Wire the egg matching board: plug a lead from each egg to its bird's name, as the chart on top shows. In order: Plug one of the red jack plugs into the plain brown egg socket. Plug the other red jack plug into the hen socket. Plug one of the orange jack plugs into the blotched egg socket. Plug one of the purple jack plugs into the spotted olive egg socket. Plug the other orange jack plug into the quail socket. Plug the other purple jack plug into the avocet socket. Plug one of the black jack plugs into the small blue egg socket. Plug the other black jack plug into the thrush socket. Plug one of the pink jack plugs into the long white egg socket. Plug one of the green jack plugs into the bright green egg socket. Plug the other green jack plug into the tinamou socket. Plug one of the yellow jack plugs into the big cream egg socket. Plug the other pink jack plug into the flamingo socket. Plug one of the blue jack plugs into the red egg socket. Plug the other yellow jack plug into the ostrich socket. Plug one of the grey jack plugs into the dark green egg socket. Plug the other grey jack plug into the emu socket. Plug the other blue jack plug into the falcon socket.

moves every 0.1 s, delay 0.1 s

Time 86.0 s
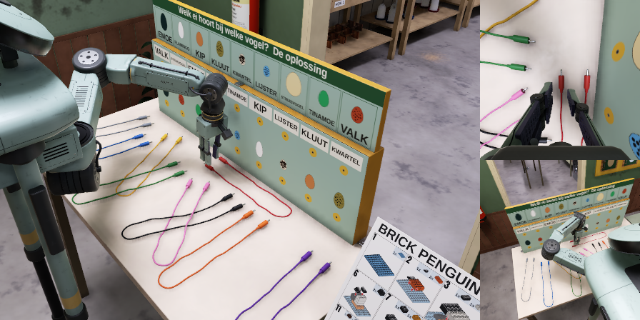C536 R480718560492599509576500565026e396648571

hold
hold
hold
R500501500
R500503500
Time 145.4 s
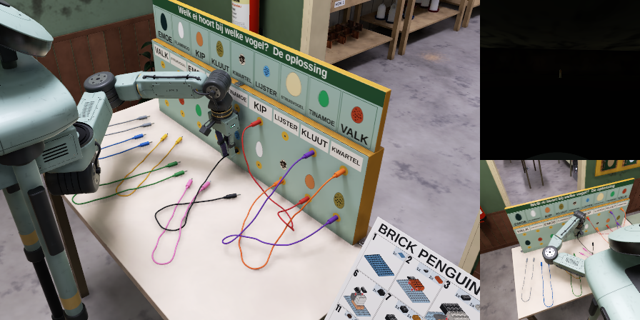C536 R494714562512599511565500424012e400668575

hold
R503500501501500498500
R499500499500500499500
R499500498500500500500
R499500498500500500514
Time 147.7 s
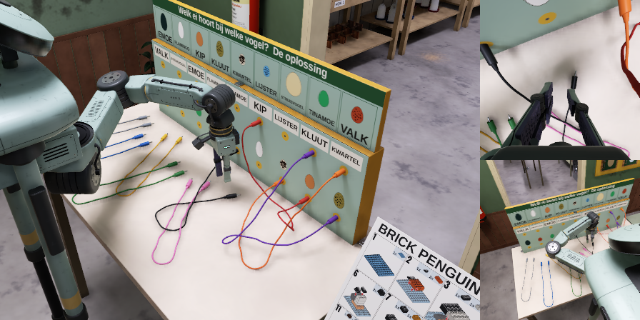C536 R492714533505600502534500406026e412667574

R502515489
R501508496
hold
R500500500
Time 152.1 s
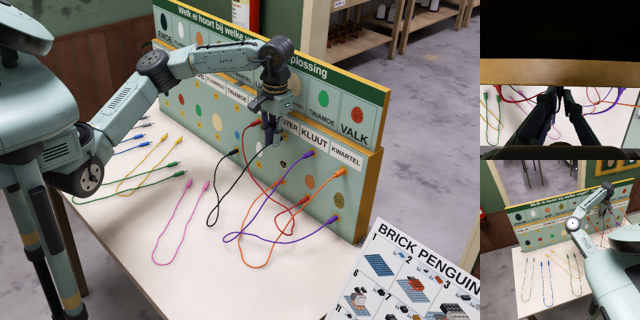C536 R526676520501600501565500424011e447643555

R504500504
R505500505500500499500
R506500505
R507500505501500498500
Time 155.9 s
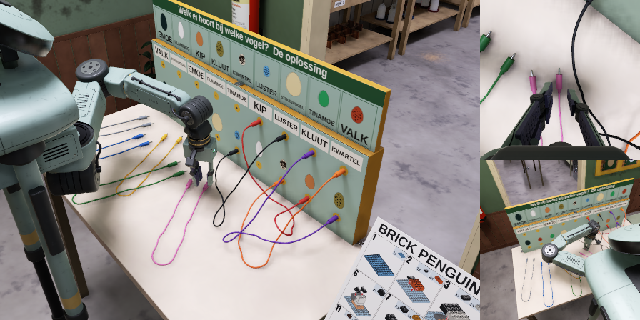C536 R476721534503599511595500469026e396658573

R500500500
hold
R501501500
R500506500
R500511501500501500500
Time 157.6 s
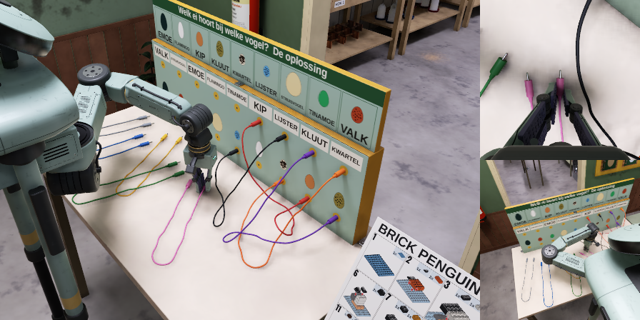C536 R475727534503599511595500468012e396661574

R496471506498507495500e476496497
R501468507496511493500e474500497
R508470507495513492500e481505498
R519478504495514491500
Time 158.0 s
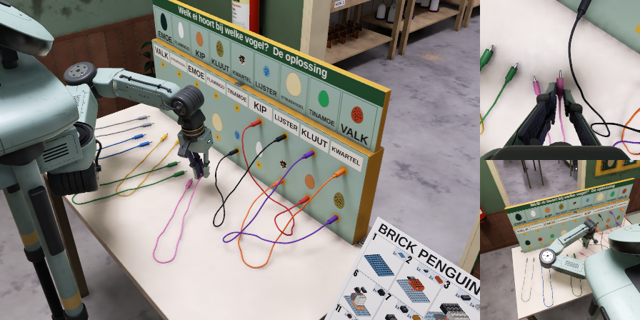C536 R475713536513599506590491457012e388660573

R528485500495514490500
R533494497494514491500
R534500498494514492500
R535506499493515492500
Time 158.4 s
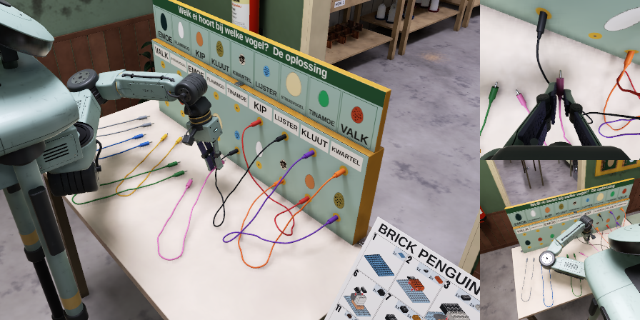C536 R487708536525597494577476441012e389666574

R534510500493514491500
R532512503494512493500e516524502
R529513506496509495500e516519501
R522511507498505497500e514510500
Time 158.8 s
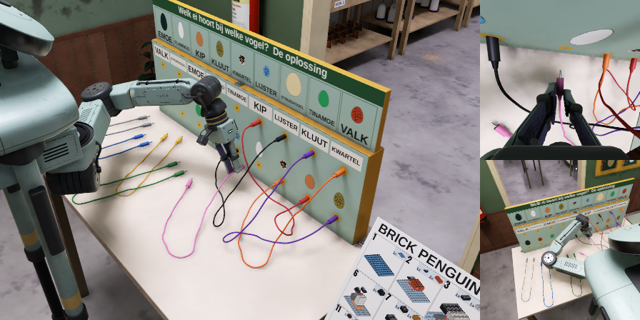C536 R500712537532593479562463431012e396677576

R516507507
R508502505
hold
hold
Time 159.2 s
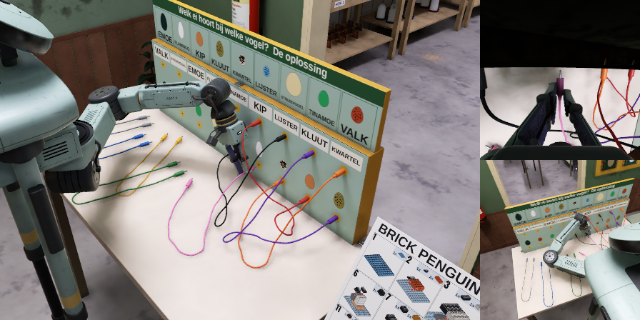C536 R506715540533592477559461430012e401680576

hold
hold
R502500502499500500500
R504500504
R505500505
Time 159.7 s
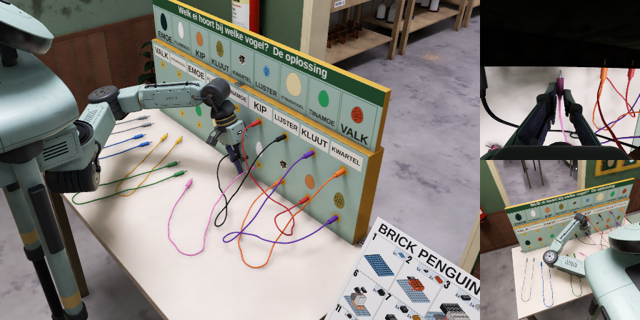C536 R506715540533592478559461430012e401680576

R505500505
R505500504502498498500
R504500503504497496500
R505500504503498496500
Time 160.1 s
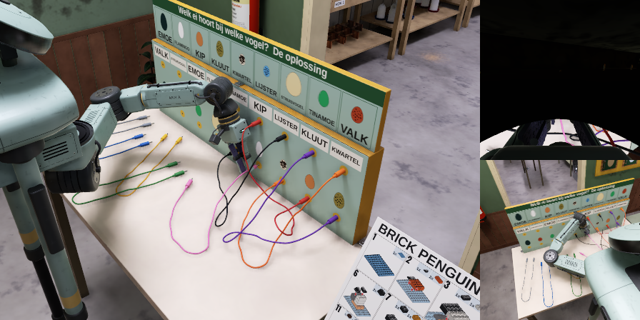C536 R508715542534591478560461430012e402680576

R506499506502499497500
R507499507502499498500
R508499507502498498500
R508498508
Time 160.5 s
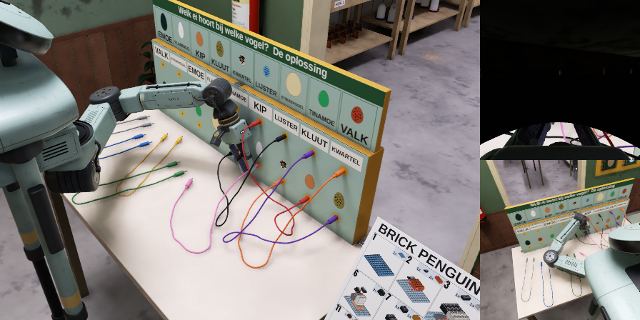C536 R510715542537591481560461430012e402680575

R508499508
R506500505
R506500505502499497500
hold
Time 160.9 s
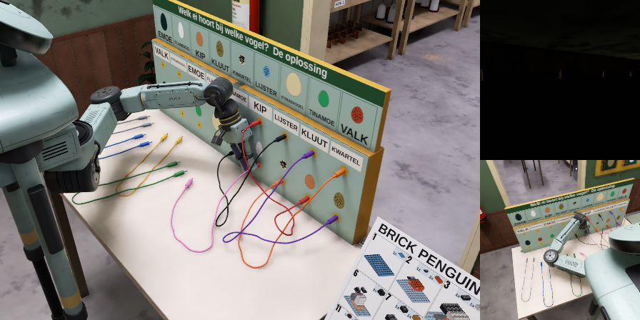C536 R510715543537591481560461430012e403680575

hold
R502500502500500499500
R499500500500500500500
R498500499
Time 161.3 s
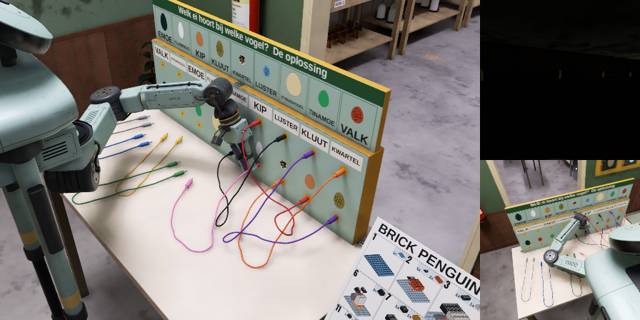C536 R510715543537591481560461430012e402680575

R499500499500500500514
hold
hold
hold
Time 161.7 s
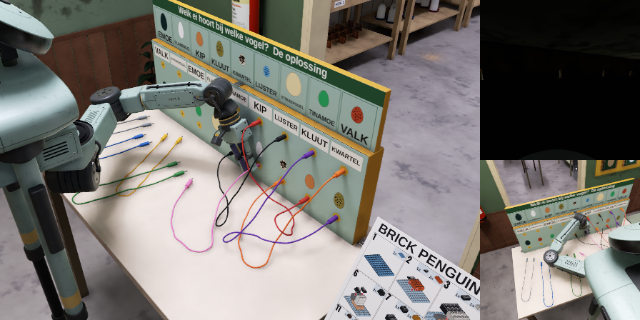C536 R510715543538591481560461430019e402681576

hold
hold
R496494501e497493500
R491487503501500501500
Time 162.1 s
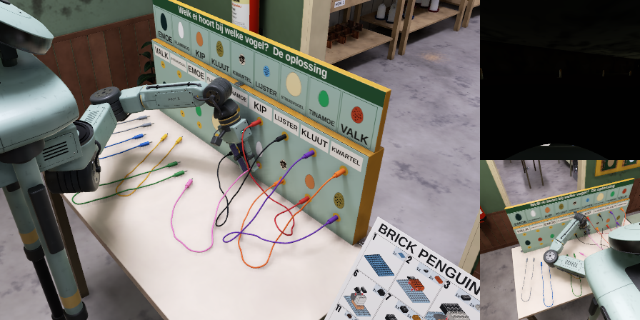C536 R510714543537591481560461430026e402681575

R480484506502501502500
R470487508503502504500
R460493509505503506500
R453498510507504507500e467489497
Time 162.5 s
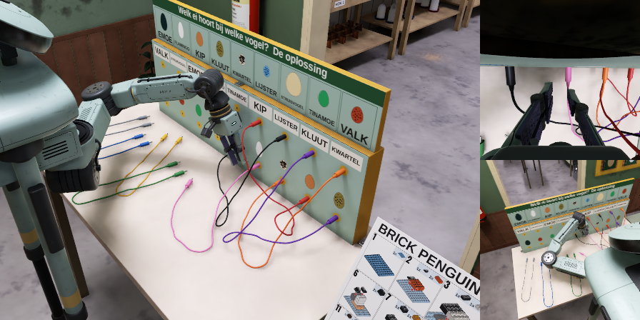C536 R500709546534593484560466428026e396676576

R451503509507504508500e466487495
R450505508507504508500
R449509506508504508500
R451509505508504508500
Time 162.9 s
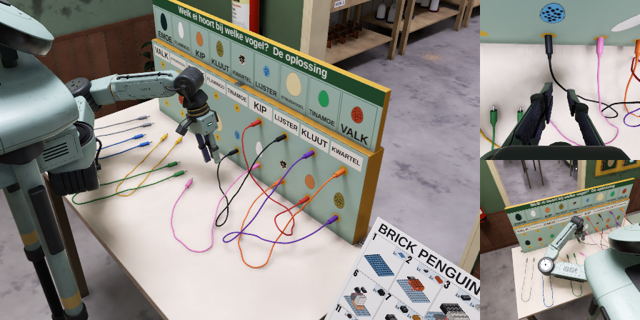C536 R480710549523597493559480422026e382672574

R451512504508504508500
R453513504507504508500e465497488
R458515504506503507500e468497487
R464516503505502505500
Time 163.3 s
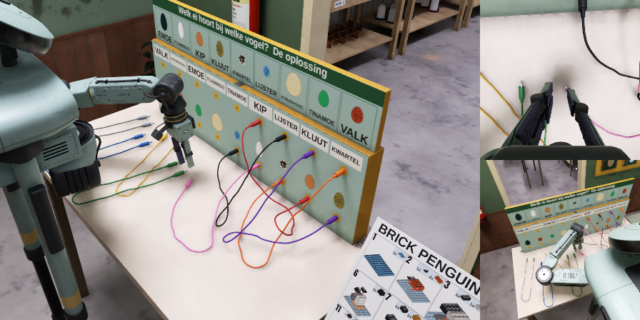C536 R460715551513599503555495417026e367672569

R476516502
R488513501501501502500
R496509500
hold
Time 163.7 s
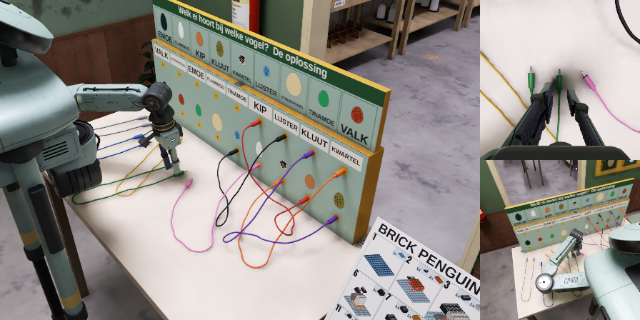C536 R451721552509599506554500416026e357674565

R500500500
hold
R500501500
R500506501
R500511501
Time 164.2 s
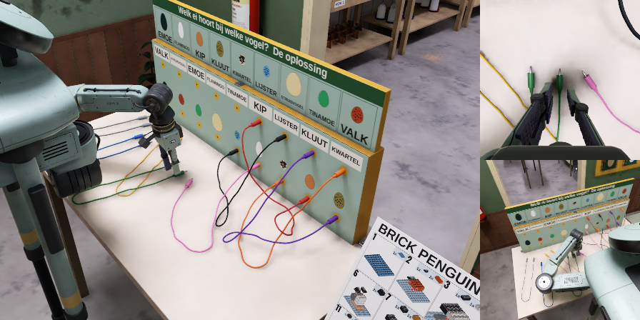C536 R451722552509599506554500416026e357674565

R500513500500500499500
R500510500
R500507500
R500504500500500500474
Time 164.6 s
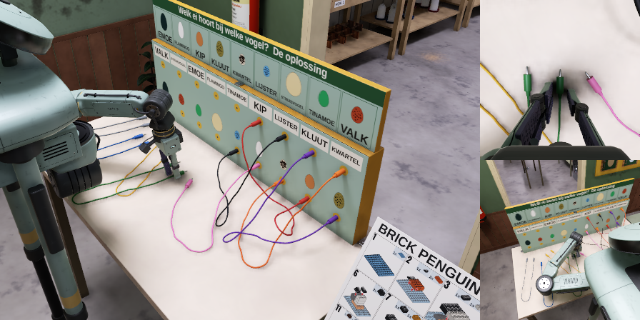C536 R451726552510599506554500416026e357677564

R500503500
R500502500
hold
hold
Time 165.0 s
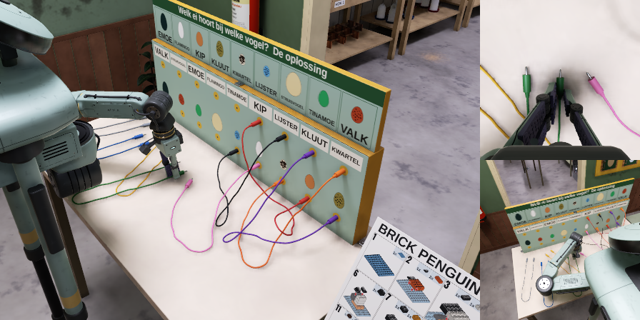C536 R451727552510599506554500416013e356678564

hold
R500494502
R501487506
R501482515500499500500
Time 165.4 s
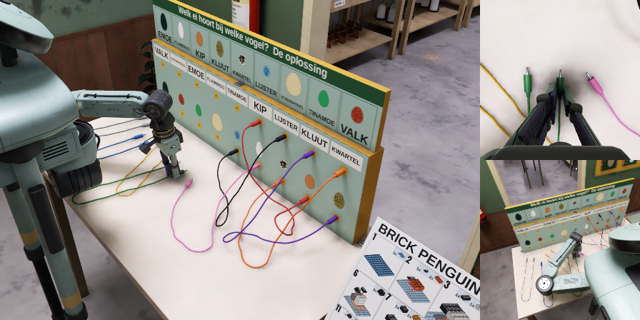C536 R451726553510599506554500416012e356677564

R501481526500498500500
R501483536500497500500e499489499
R502486542500496500500
R502488546501495500500
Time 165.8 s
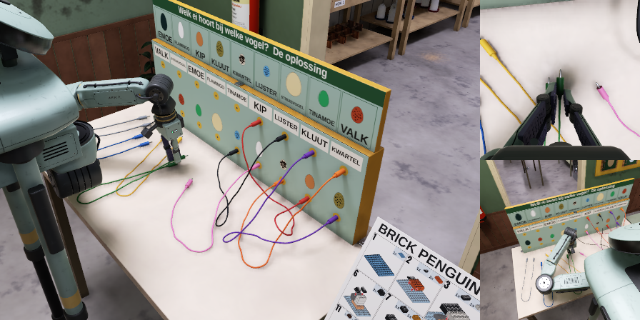C536 R451719562510599506556499417012e356674564

R502489548501496500500
R503492547501496500500
R505495546501496500500e510493505
R507497541501496500500e513493506
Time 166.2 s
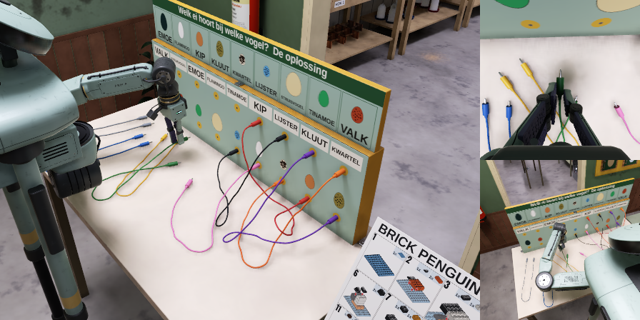C536 R452715582509599506561499421012e359672565

R509499535501497500500
R510501526
R509502516
R505501507
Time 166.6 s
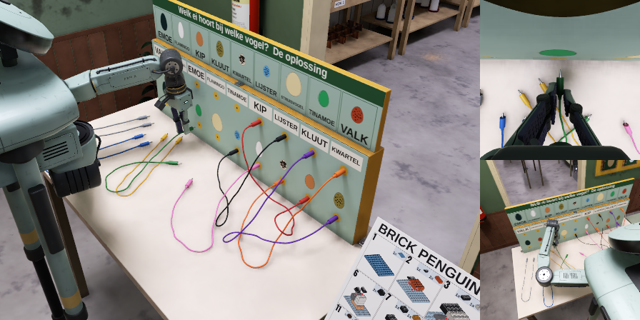C536 R456714597509599507564499423012e365670568

hold
hold
hold
R503500502500499500500
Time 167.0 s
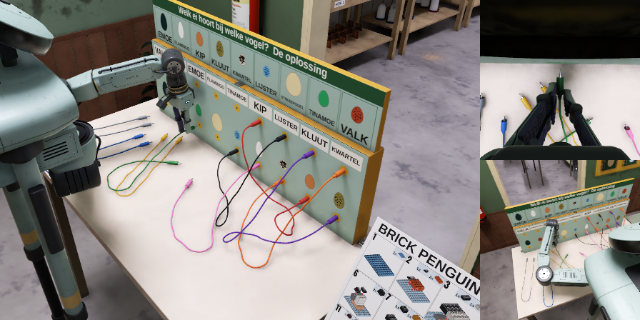C536 R457714598509599507564500423012e367671569

R505499504
R506499505500499500500
R505500505
R504500504502500498500
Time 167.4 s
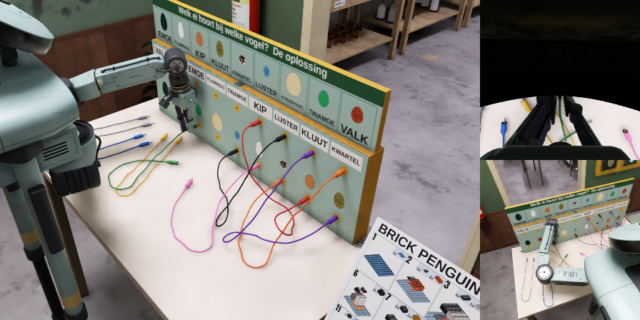C536 R459714600509599507565500424012e368670570

R504500503504500496500
R505499504504500496500
R507499505
R507499505502500498500
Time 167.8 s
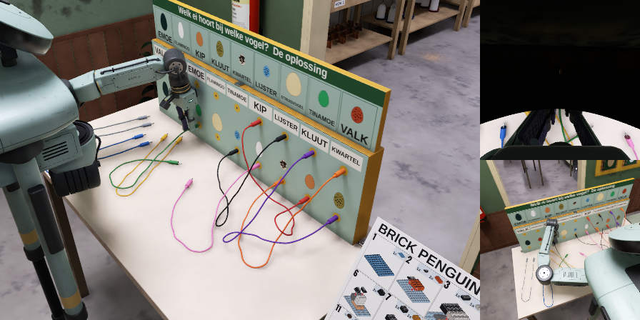C536 R460714601512599511565500424012e368671569

R508499506
R508499507502500497500
R507500505
hold
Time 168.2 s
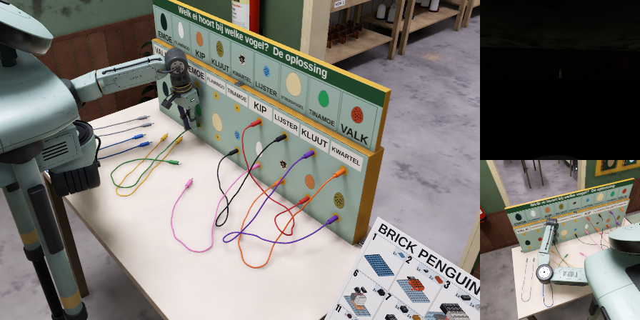C536 R461714602512599511565500424012e369672570

hold
R502500502501500499500
R499500499501500500500e498496499
hold
R499500499500500500514
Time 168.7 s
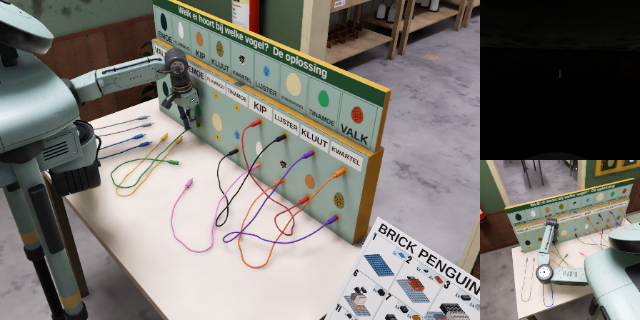C536 R461714602512599512565501424012e369671570

hold
hold
hold
hold
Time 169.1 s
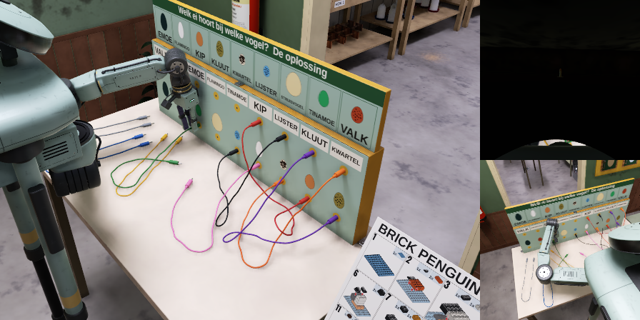C536 R461714602512599511565501424026e369671570

hold
R499493497
R497486494500501500500
R492485486499508501500
R488489478498516502500
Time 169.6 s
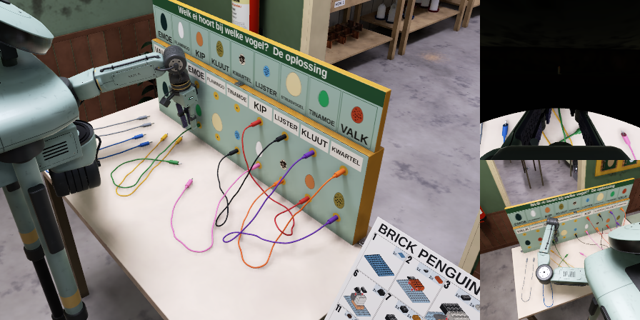C536 R460711600512599511564501423026e368670569

R486495472498524503500e486499494
R486501470498529504500e486500494
R486506470498532505500
R485510470498533505500
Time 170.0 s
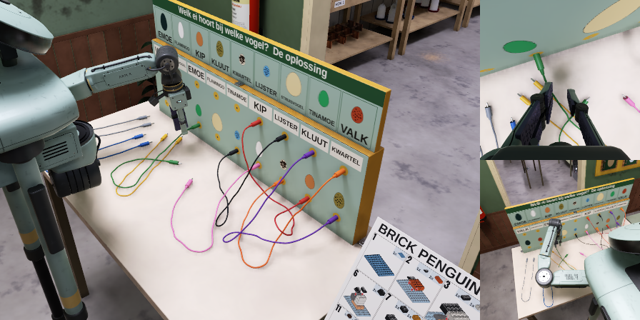C536 R455709590511599506538501408026e363669567

R485513471498533505500
R486514473499531505500e491497495
R486517474500526504500e487488492
R487518477500519503500e489494493
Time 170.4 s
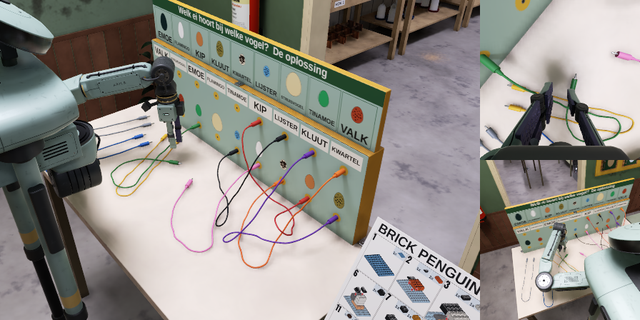C536 R448715576504600500487501401026e359672565

R491518485500510502500
R496515492500504501500
R498509496
hold
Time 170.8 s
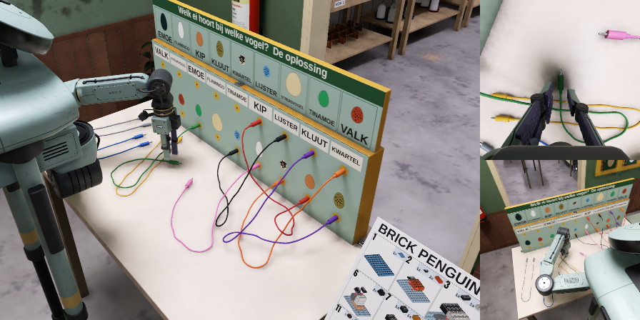C536 R445722571502600500473501404026e355672563

hold
R501500501
hold
R500502498499499500500
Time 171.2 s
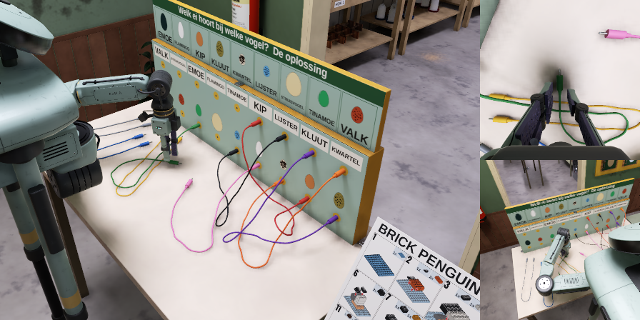C536 R445722571502600500474500404026e355672563

R499504496
R499507497
R500509499
R500510500
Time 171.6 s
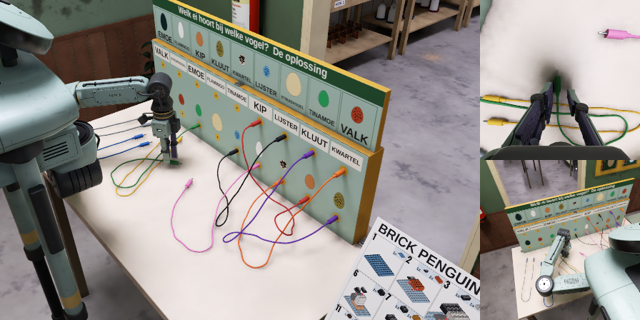C536 R445724570502600499474500403026e354673563

R500510500
R500507500
R500505500500500500474
hold
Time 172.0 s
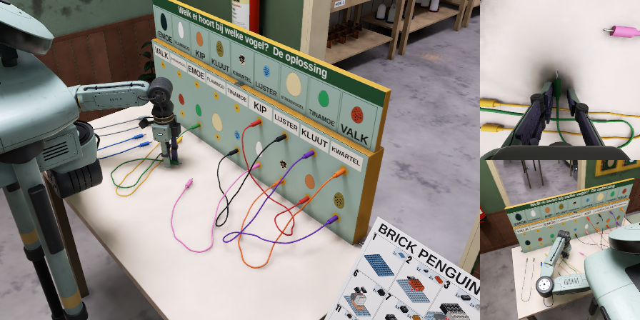C536 R445727570502600499474500403026e354675563

R500502500
hold
hold
hold
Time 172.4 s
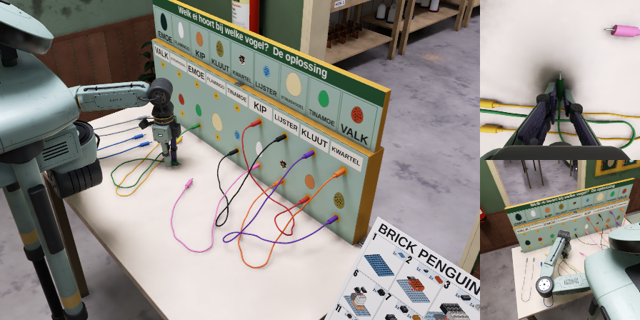C536 R445728570502600499474500403012e354676563

R502493499
R505484498500499500500e503488502
R512474496500495500500
R519466493500489500500
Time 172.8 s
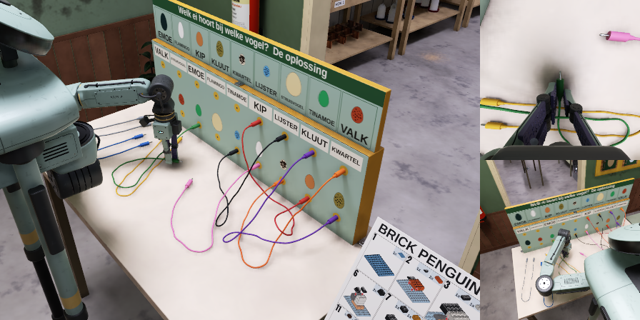C536 R446724569502600499476500403011e355674563

R526460490500482500500
R531459488500476500500e532468511
R534458488500474500500e535464509
R535458488500473500500e536463506
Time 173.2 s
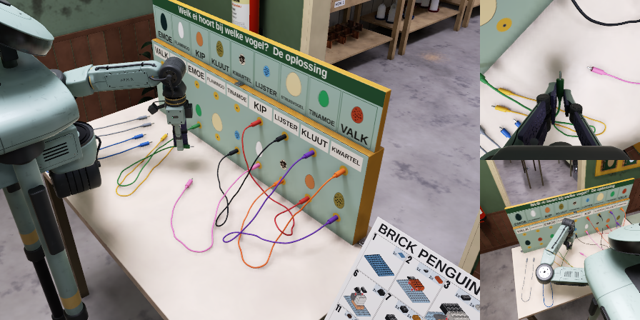C536 R457707565502600500503500400011e366663568

R536458487500472500500e537465503
R537459487500472499500e537464499
R537460488500473499500e538464495
R538461491500474499500e538466493
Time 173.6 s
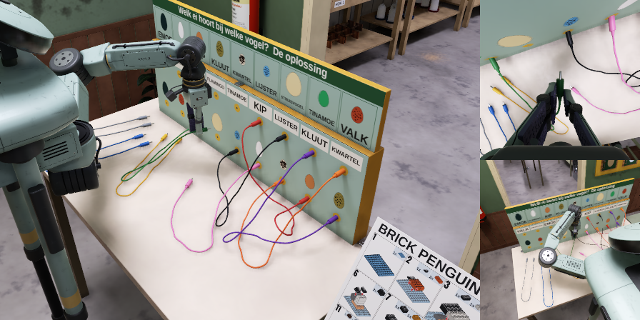C536 R471692560501600501538500407011e382647569

R537467495500480500500e537473493
R533475499499487500500e534481494
R526485503500493500500
R518494506
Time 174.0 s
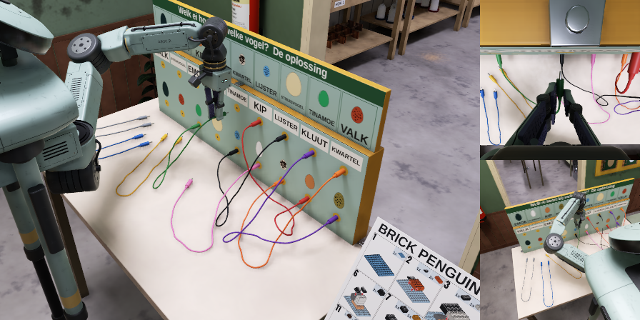C536 R487677558501600500564500423011e398635566

R509499505
R503500502
hold
hold
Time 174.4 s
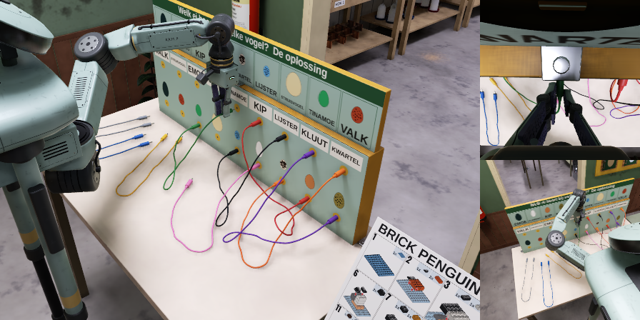C536 R491676559501600501565500424011e402635566

R502500502500500499500
R504500504e503508504
R505500504500499499500e506512505
R505501504e507511505
